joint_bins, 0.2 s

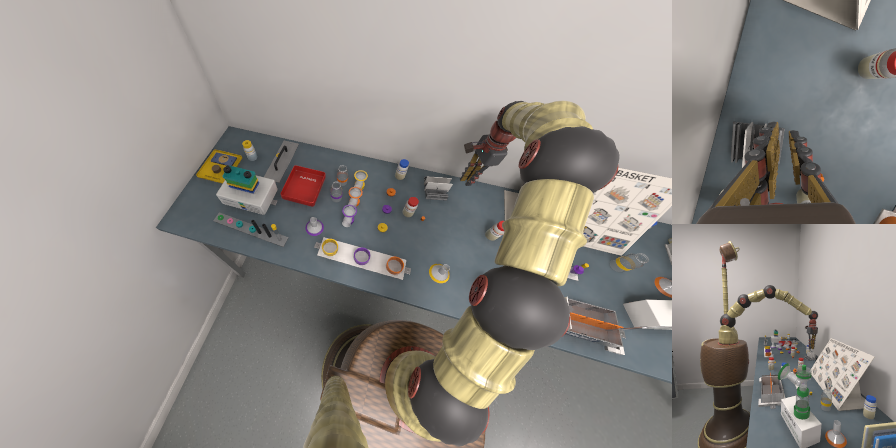R joints 7 40 18 63 0 58 60, 760 -90 141, -1 0 -100, -92 -39 1, 13. Torso joints 283. Base. Camera 42 210 895, 45 14 -88, 30 -95 0

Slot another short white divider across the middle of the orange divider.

119 146 120 108 128 139 158 25 128 128 128 128
